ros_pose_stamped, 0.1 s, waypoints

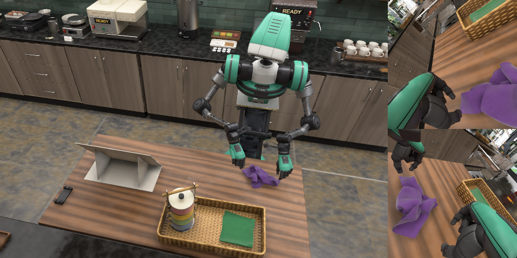R 543 -87 911, -1 1 -100, 85 53 -1, 26, tips 15 18 124, 15 75 125, 7 43 74, -10 40 66, -22 39 59. L 541 149 859, -1 0 -100, -97 -26 1, 12, tips 15 -27 124, 15 -66 125, 6 -44 74, -10 -40 66, -21 -39 60. Base. Camera 1593 -157 2103, -73 -13 -67, -19 98 1
right_pose: {position: {x: 0.5427, y: -0.0870, z: 0.9113}, orientation: {x: -0.487, y: -0.874, z: 0.000, w: 0.006}}
right_gripper: {position: 0.0259}
right_thumb: {thumb_x: 0.0153, thumb_y: 0.0183, thumb_z: 0.1240}
right_index: {index_x: 0.0149, index_y: 0.0751, index_z: 0.1253}
right_middle: {middle_x: 0.0066, middle_y: 0.0433, middle_z: 0.0741}
right_ring: {ring_x: -0.0096, ring_y: 0.0399, ring_z: 0.0657}
right_little: {little_x: -0.0217, little_y: 0.0394, little_z: 0.0591}
left_pose: {position: {x: 0.5406, y: 0.1494, z: 0.8592}, orientation: {x: 0.794, y: -0.608, z: -0.002, w: 0.004}}
left_gripper: {position: 0.0124}
left_thumb: {thumb_x: 0.0149, thumb_y: -0.0275, thumb_z: 0.1243}
left_index: {index_x: 0.0153, index_y: -0.0662, index_z: 0.1253}
left_middle: {middle_x: 0.0062, middle_y: -0.0436, middle_z: 0.0742}
left_ring: {ring_x: -0.0097, ring_y: -0.0404, ring_z: 0.0657}
left_little: {little_x: -0.0212, little_y: -0.0392, little_z: 0.0598}
base: {forward: 0.0000, left: 0.0000, turn_left: 0.000}

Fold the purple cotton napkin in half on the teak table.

right_pose: {position: {x: 0.5433, y: -0.0867, z: 0.9121}, orientation: {x: -0.487, y: -0.874, z: -0.005, w: 0.004}}
right_gripper: {position: 0.0256}
right_thumb: {thumb_x: 0.0154, thumb_y: 0.0181, thumb_z: 0.1240}
right_middle: {middle_x: 0.0066, middle_y: 0.0433, middle_z: 0.0742}
right_little: {little_x: -0.0213, little_y: 0.0396, little_z: 0.0587}
left_pose: {position: {x: 0.5458, y: 0.1424, z: 0.8184}, orientation: {x: 0.794, y: -0.608, z: -0.002, w: 0.004}}
left_gripper: {position: 0.0126}
left_thumb: {thumb_x: 0.0148, thumb_y: -0.0273, thumb_z: 0.1243}
left_index: {index_x: 0.0148, index_y: -0.0663, index_z: 0.1255}
left_middle: {middle_x: 0.0062, middle_y: -0.0435, middle_z: 0.0740}
left_ring: {ring_x: -0.0097, ring_y: -0.0406, ring_z: 0.0648}
left_little: {little_x: -0.0210, little_y: -0.0392, little_z: 0.0590}
base: {forward: 0.0000, left: -0.0006, turn_left: 0.000}
